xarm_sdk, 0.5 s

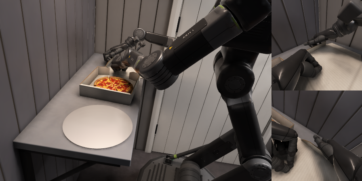R 536 -215 813, 8 24 -97, 95 27 14, 0, tips 65 96 80, 24 81 105, 5 84 111, -13 78 106, -31 69 91. L 462 -164 814, -5 -57 -82, -95 27 -13, 0, tips 22 -41 123, 18 -50 125, 6 -45 63, -10 -43 56, -22 -42 51. Base. Camera 161 825 1248, 19 -86 -47, -96 -27 12
right.set_servo_cartesian([536.2, -215.3, 813.2, 171.6, -11.9, 107.8])
right.set_gripper_position(0)
right.move_thumb(64.6, 95.9, 79.9)
right.move_index(23.5, 80.8, 104.7)
right.move_middle(4.5, 84.2, 111.0)
right.move_ring(-13.0, 78.2, 106.1)
right.move_little(-31.5, 68.6, 90.8)
left.set_servo_cartesian([462.3, -163.6, 813.8, -170.8, -33.9, -111.0])
left.set_gripper_position(0)
left.move_thumb(22.0, -41.3, 123.5)
left.move_index(18.0, -49.9, 125.1)
left.move_middle(6.1, -45.2, 62.9)
left.move_ring(-10.0, -42.7, 56.3)
left.move_little(-21.7, -41.8, 51.3)
base.move(0.0, 0.0, 0.0)

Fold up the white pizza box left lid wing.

right.set_servo_cartesian([520.9, -218.0, 811.8, 171.5, -11.9, 107.2])
right.move_thumb(64.0, 96.0, 79.3)
right.move_index(22.6, 77.1, 103.7)
right.move_ring(-12.9, 78.1, 106.0)
right.move_little(-30.9, 65.6, 89.5)
left.set_servo_cartesian([460.7, -161.1, 797.6, -171.7, -32.7, -110.1])
left.move_thumb(16.0, -49.0, 121.7)
left.move_index(18.3, -42.0, 122.1)
left.move_middle(6.0, -44.2, 64.8)
left.move_ring(-10.5, -42.1, 57.0)
left.move_little(-21.7, -40.8, 52.3)
base.move(0.1, 0.0, 0.0)
